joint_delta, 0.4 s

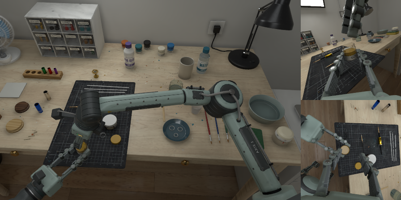R joints 113 21 -95 82 -88 81 31, 661 -13 144, 40 7 -91, 49 -86 15, 60. L joints 61 40 -65 78 157 -47 91, 666 15 68, 18 -98 0, -98 -18 0, 37. Torso joints 199. Camera 234 84 755, 49 -45 -75, -67 -74 1

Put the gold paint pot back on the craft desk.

R485495484548435451776500 L500500500500500500500464
